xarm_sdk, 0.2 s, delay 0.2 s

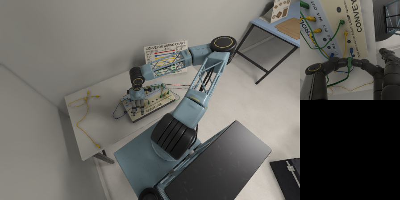R 454 -55 150, 4 10 -99, -90 44 1, 7, tips 0 -18 158, 30 94 176, 0 13 159, -30 94 177. Base. Head -37 58. Camera -5 162 972, 43 -32 -85, -60 -80 0
arm.set_servo_cartesian([453.5, -55.5, 149.6, 179.4, 5.9, -115.9])
arm.set_gripper_position(41)
arm.move_thumb(0.0, -17.6, 157.7)
arm.move_index(30.3, 93.7, 176.2)
arm.move_middle(0.0, 13.1, 159.4)
arm.move_ring(-30.3, 94.1, 176.8)
base.move(0.0, 0.0, 0.0)
head.move(-37.0, 57.8)

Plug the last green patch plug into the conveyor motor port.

arm.set_servo_cartesian([441.6, -71.8, 137.9, 179.6, 27.5, -115.4])
arm.set_gripper_position(0)
arm.move_thumb(0.0, -3.5, 149.7)
arm.move_index(30.3, 94.0, 175.9)
arm.move_middle(0.0, -8.2, 146.2)
arm.move_ring(-30.3, 94.4, 175.8)
